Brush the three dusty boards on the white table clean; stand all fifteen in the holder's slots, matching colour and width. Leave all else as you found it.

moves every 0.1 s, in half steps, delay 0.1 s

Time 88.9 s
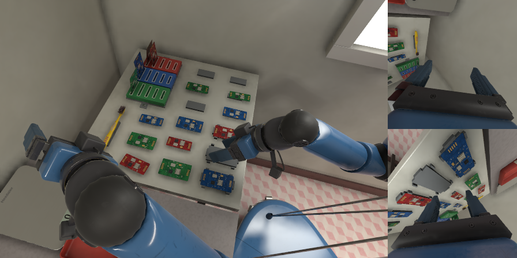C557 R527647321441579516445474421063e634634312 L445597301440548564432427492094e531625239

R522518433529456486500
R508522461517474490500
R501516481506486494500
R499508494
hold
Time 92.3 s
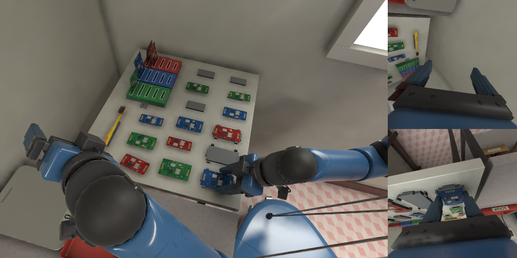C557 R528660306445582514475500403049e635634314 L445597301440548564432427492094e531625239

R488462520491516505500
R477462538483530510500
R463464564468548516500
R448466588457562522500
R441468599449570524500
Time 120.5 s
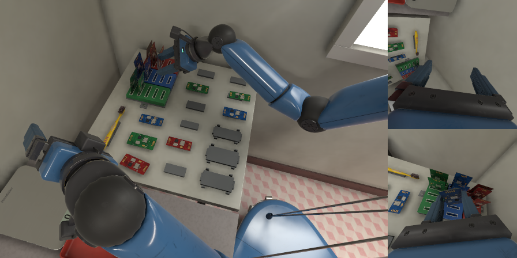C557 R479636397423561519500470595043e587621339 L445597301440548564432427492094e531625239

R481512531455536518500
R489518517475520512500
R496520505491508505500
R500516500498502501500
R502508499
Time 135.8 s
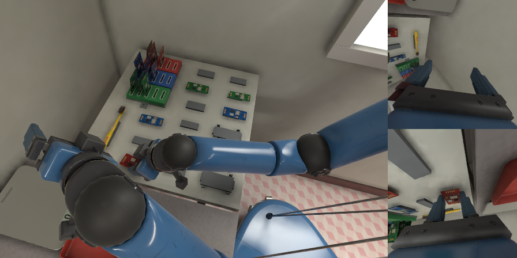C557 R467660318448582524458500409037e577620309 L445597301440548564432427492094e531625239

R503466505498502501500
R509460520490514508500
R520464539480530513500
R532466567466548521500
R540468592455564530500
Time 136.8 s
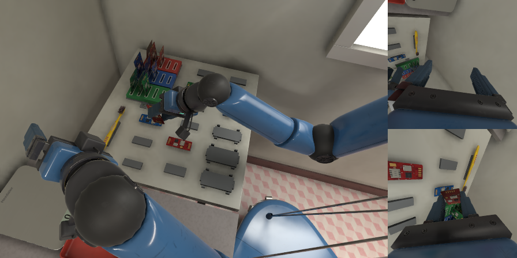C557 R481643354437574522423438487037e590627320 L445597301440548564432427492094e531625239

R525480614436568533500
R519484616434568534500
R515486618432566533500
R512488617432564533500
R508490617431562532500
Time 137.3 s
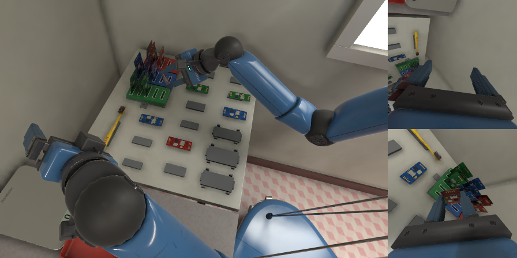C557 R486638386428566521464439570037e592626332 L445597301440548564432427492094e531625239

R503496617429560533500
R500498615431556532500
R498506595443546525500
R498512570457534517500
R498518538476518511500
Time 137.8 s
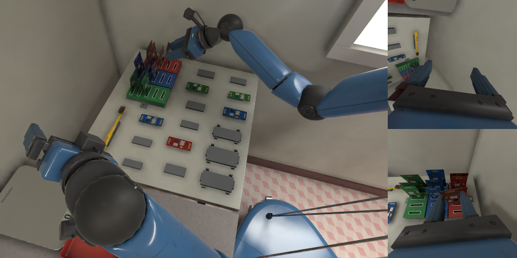C557 R486638415422559520519492598037e589619347 L445597301440548564432427492094e531625239

R499520514491508505500
R499516503
R499508498500500500500
hold
hold
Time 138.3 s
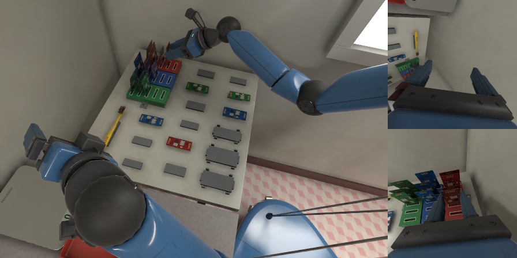C557 R486642419421557521525500597037e588617350 L445597301440548564432427492094e531625239

hold
R500512500
R500524500500498500500
R500528500
R500528500
R500518500
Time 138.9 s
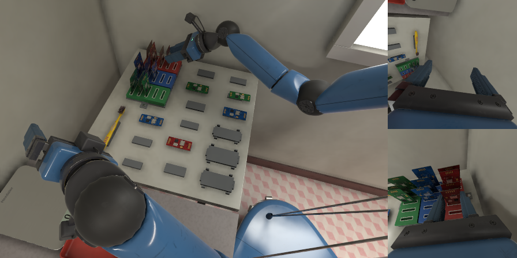C557 R486646419420557520524500597037e588617350 L445597301440548564432427492094e531625239

R499508498500500500510
R500502500500500500509
hold
hold
hold
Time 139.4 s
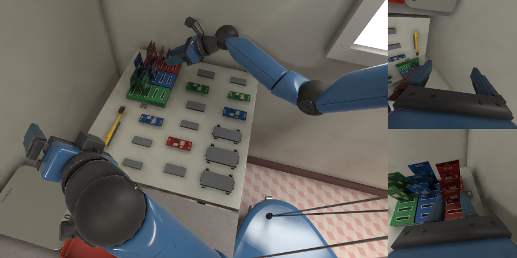C557 R486649419420557520524500597038e588617350 L445597301440548564432427492094e531625239

hold
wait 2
R519486494
R537474489502498499500
R545476482513490495500
R547482474526480490500
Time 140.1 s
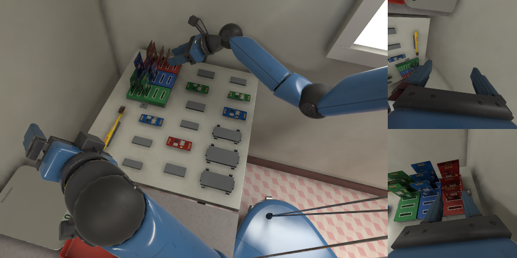C557 R490647418421558520524499597046e591619348 L445597301440548564432427492094e531625239

R553494459545464482500
R557502450562450475505
R562504443570440470500
R565504441574434468500
R567506440575430470500
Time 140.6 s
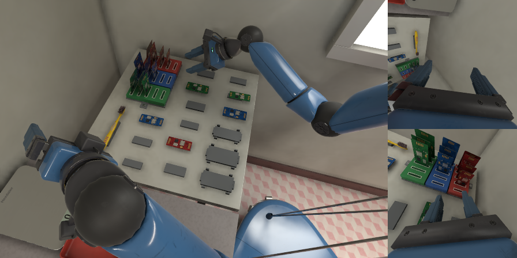C557 R505645406425563519484454587046e602627338 L445597301440548564432427492094e531625239

R564506439572428469500
R564506439572428469500
R566506438570426470500
R566506438568424469500
R565504441566422470500
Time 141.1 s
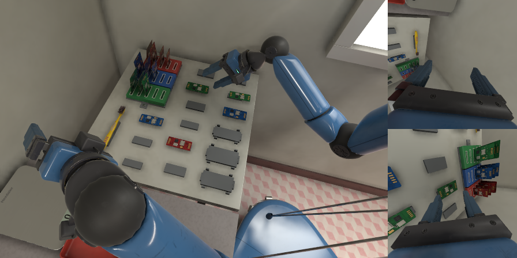C557 R523646390432571517430430511051e614633325 L445597301440548564432427492094e531625239

R567506440564422471500
R567506440562420472500
R564506439561418473500
R562506443558422472500
R549512452546434476500
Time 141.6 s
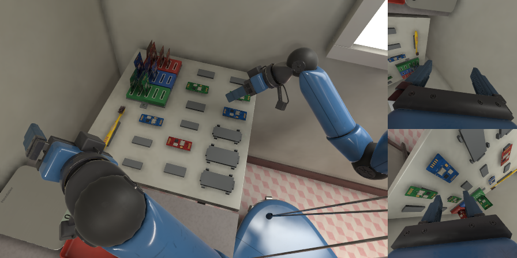C557 R542647374440578515441469425051e627634311 L445597301440548564432427492094e531625239

R532518466534448483500
R514518481520470491500
R503514494507488496500
R497508499501496497500
R498502501
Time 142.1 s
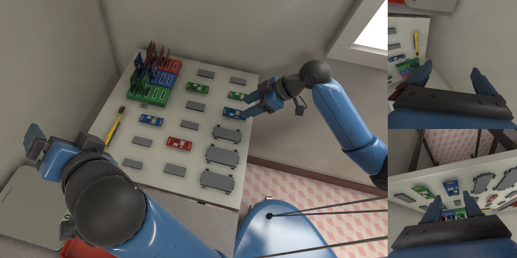C557 R550651366444582514475500403051e634634304 L445597301440548564432427492094e531625239

R500500500
hold
hold
R492514502
R484528504
R481534504
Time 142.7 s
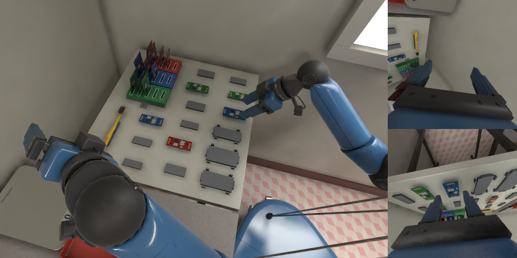C557 R549653366445582514475500403051e633634304 L445597301440548564432427492094e531625239

R484532504
R490520503
R496508500
hold
hold
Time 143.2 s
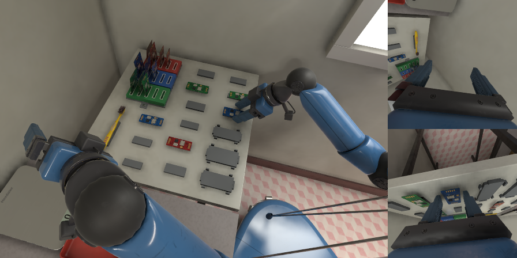C557 R545660367445582514475500403051e633634305 L445597301440548564432427492094e531625239

R500500500500500500480
hold
hold
hold
hold
hold
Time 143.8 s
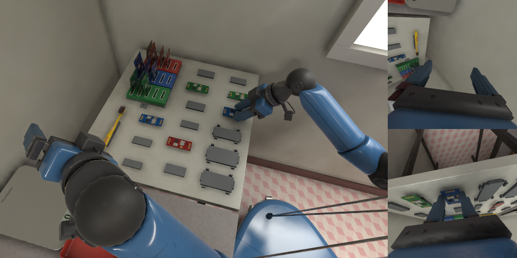C557 R545660367445582514475500403037e633634305 L445597301440548564432427492094e531625239

hold
R500498500501500502492
hold
R502500499500500500500
hold
R500496500
R500482500
R498468501498504501500
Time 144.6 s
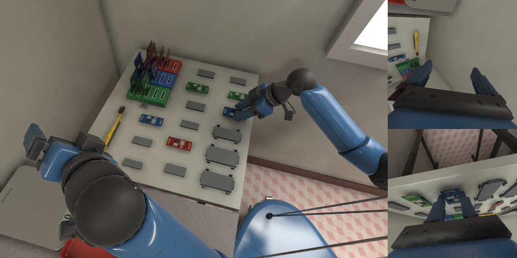C557 R545659367444582514475500403037e633634305 L445597301440548564432427492094e531625239

R486466508490516506500
R472470516478530510500
R455478525463550516500
R439482534453568522500
R430482539446578526500
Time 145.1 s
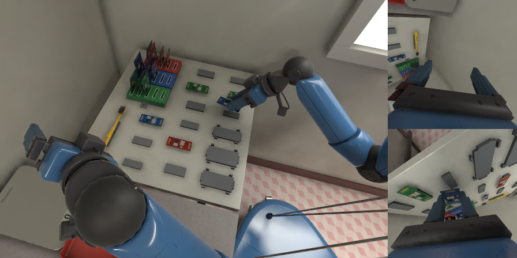C557 R537651371441580514448477418037e627634310 L445597301440548564432427492094e531625239

R428480540440580529500
R427480538436578529500
R427480538434578530500
R428480540434578530500
R428480540432576531500
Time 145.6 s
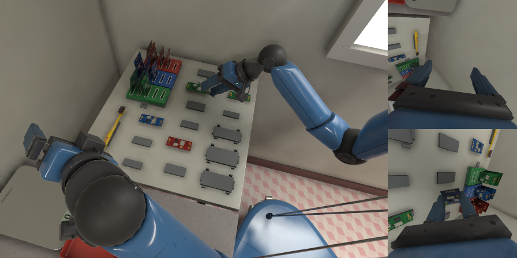C557 R517646382433572517426432498037e614633322 L445597301440548564432427492094e531625239

R428480540431572532500
R428480540430572530500
R427480538428570531500
R427480538426568532500
R430480539426564532500
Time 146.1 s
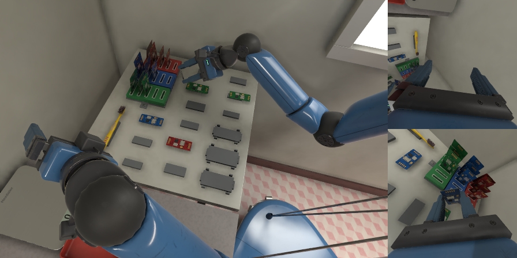C557 R497641392426564519474447580037e601629332 L445597301440548564432427492094e531625239

R434482537430560530500
R446492530440550524500
R460504522455536518500
R479514512475520512500
R493518504490508506500
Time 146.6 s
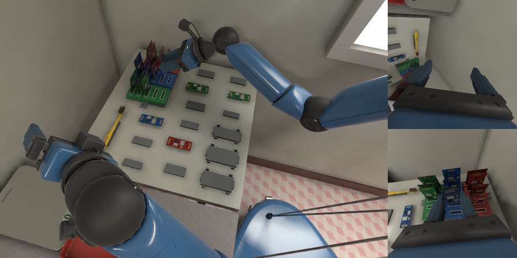C557 R482639401421558520523498597037e590622340 L445597301440548564432427492094e531625239

R500514500
R501506502
hold
R500500500
hold
hold
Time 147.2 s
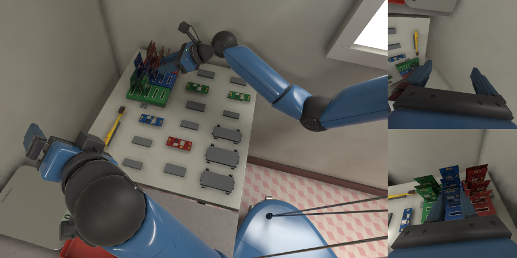C557 R481642401420557520524500597037e590622340 L445597301440548564432427492094e531625239

R500510500500502500500
R500524500
R500530500
R500528500
R500520500
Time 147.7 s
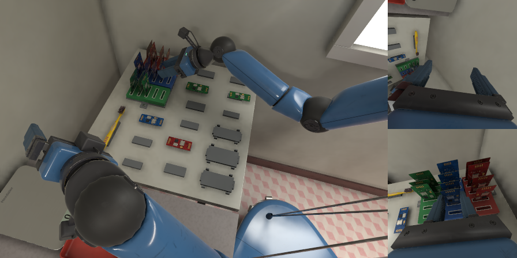C557 R481647401421557521525500597037e590622340 L445597301440548564432427492094e531625239

R500510500500500500510
R500504500500500500509
hold
hold
hold
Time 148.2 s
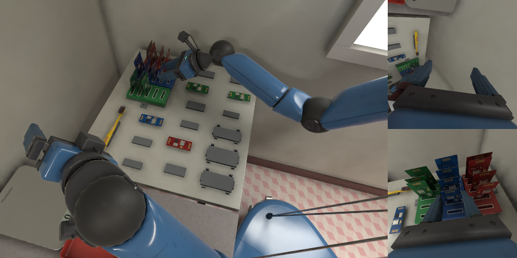C557 R481650401421557521525500597047e590623340 L445597301440548564432427492094e531625239

hold
hold
hold
R520486496
R536474491502498499500
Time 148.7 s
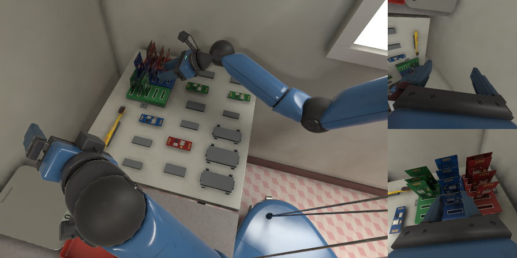C557 R481649401421557521525500597046e590622340 L445597301440548564432427492094e531625239

R540476489513490495500
R538482490528478489500
R535494492547464481500
R533502493562450475505
R533504493570440470500
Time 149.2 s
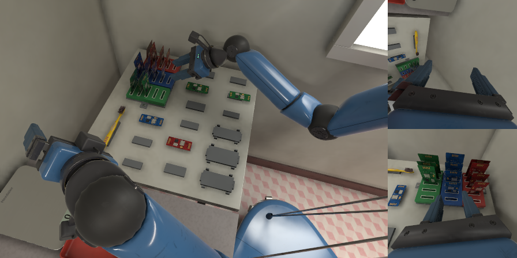C557 R492645399423560520503472596046e597626337 L445597301440548564432427492094e531625239

R535504492574436468500
R536504491574434468500
R535504492572430469500
R535504492570428470500
R537504493569428468500
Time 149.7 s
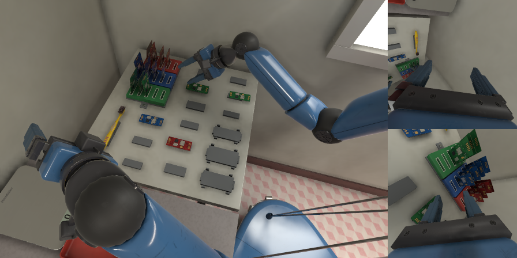C557 R502646396429568518441429539051e600628335 L445597301440548564432427492094e531625239

R537504493568426469500
R535504492566424470500
R535504492564422471500
R536504491561420470500
R536504491561420470500
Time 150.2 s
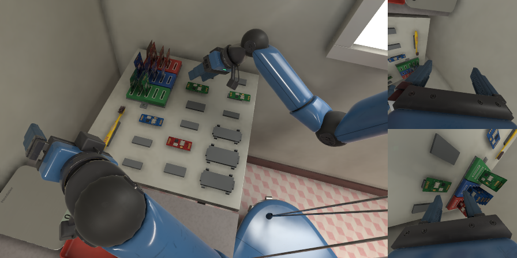C557 R512647394437576516429453447051e603629333 L445597301440548564432427492094e531625239

R533506493558422472500
R525510495546434479500
R514516497534448483500
R504516500521468488500
R498514501509486495500
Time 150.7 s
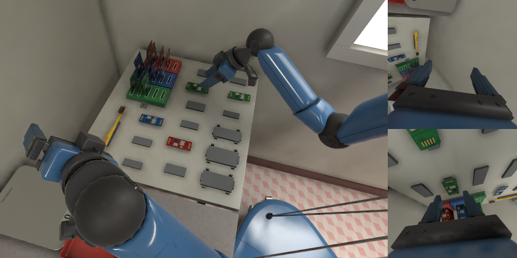C557 R518650393444582515472498404051e605630332 L445597301440548564432427492094e531625239

R497508499
hold
hold
hold
R492514502
R484528504
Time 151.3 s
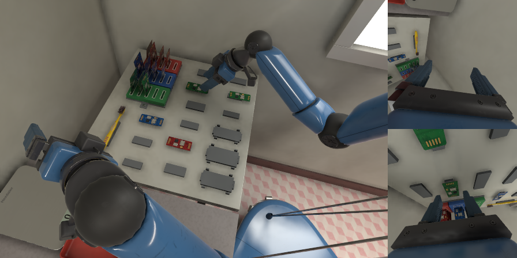C557 R518652393445582514475500403051e605630332 L445597301440548564432427492094e531625239

R481534504
R484532504
R490520503
R497506502
R500500500500502500500
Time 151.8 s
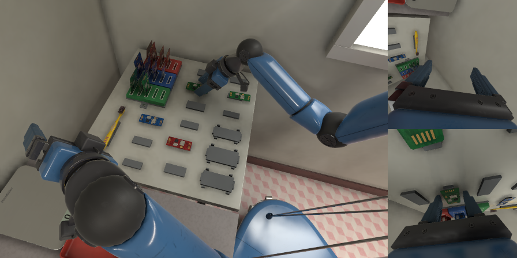C557 R514659394445582514475500403051e604629333 L445597301440548564432427492094e531625239

hold
hold
R500500500500500500480
hold
hold
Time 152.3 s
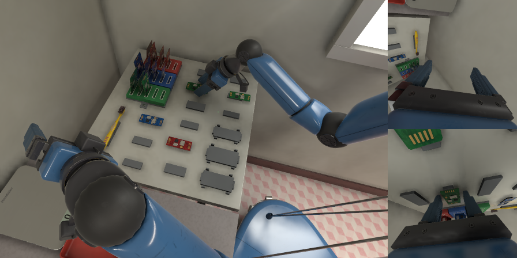C557 R514660394445582515474500403050e604629333 L445597301440548564432427492094e531625239

hold
hold
hold
R502500499500500500492
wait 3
R500482500
R499466498498502501500
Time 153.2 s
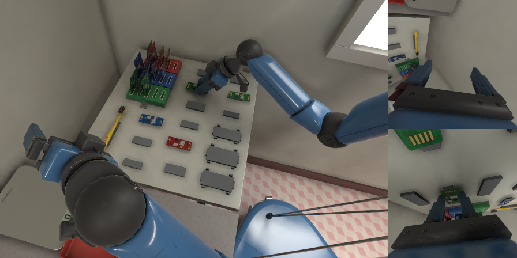C557 R514659394445582515474500403037e604629332 L445597301440548564432427492094e531625239

R498464497490516506500
R495470491479532512500
R490478487464550518500
R484482484453568522500
R480482484444576527500
